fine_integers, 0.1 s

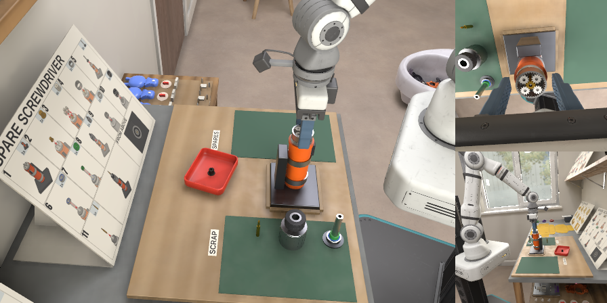R 343 278 178, 0 0 -100, 38 -93 0, 56. Camera 201 911 734, 31 -65 -70, -90 -43 1
34252,27826,17847,30824,6032,-70,5597

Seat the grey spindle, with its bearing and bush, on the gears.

34259,27831,18627,30824,6033,-69,5597
